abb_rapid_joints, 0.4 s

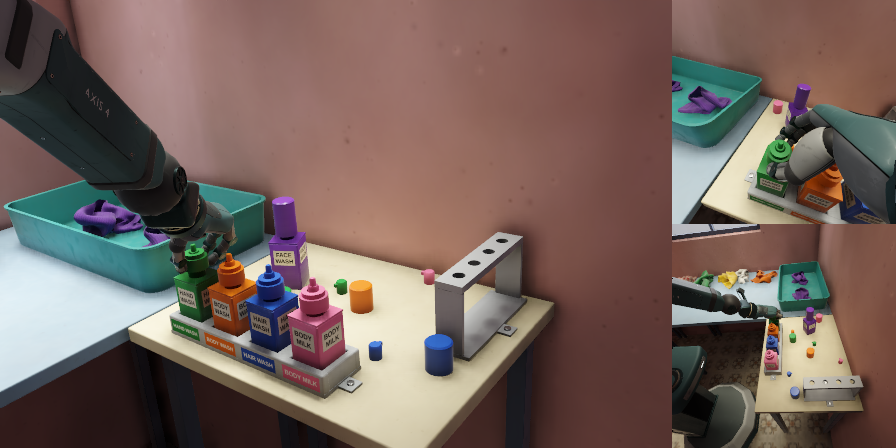R joints -30 7 123 3 45, 507 303 916, 4 52 -85, 100 -7 1, 30, tips 14 25 124, 24 70 125, 6 70 125. Torso joints 469. Base. Camera 8 -395 1269, 71 61 -35, 63 -78 -7
MoveAbsJ [-30.5,7.4,122.6,2.6,45.4], vmax, fine, tool0;
g_MoveTo 30.2;
Set_thumb [14.3,24.9,124.1];
Set_index [23.9,69.9,125.3];
Set_middle [5.8,70.3,124.7];
Set_torso [469.3];
Set_base [0.0,0.0,0.0];

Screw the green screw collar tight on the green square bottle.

MoveAbsJ [-30.3,7.1,123.3,1.7,47.5], vmax, fine, tool0;
g_MoveTo 15.5;
Set_thumb [15.6,34.2,122.1];
Set_index [22.8,64.4,124.1];
Set_middle [5.9,66.0,123.9];
Set_base [0.1,0.0,0.0];
